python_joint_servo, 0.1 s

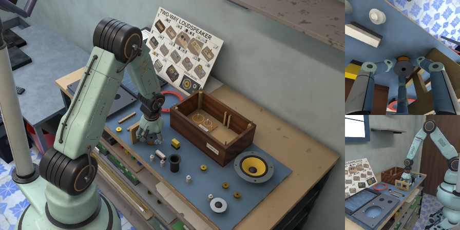R joints -15 29 125 16 14 -91, 380 131 29, 6 12 -99, 0 99 12, 32, tips 0 -23 146, 22 13 146, -21 11 145. Torso joints 288. Base. Camera -233 -644 1115, 49 52 -70, 73 -68 0
arm.servo_j([-0.256, 0.514, 2.182, 0.283, 0.243, -1.586])
arm.gripper.move(0.032)
arm.move_thumb(0.000, -0.023, 0.146)
arm.move_index(0.022, 0.013, 0.146)
arm.move_middle(-0.021, 0.011, 0.145)
torso.move(0.288)
base.move(0.000, 0.000, 0.000)

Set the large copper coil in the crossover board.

arm.servo_j([-0.256, 0.513, 2.182, 0.283, 0.244, -1.586])
arm.gripper.move(0.017)
arm.move_thumb(0.000, -0.011, 0.141)
arm.move_index(0.006, 0.004, 0.138)
arm.move_middle(-0.007, 0.004, 0.139)
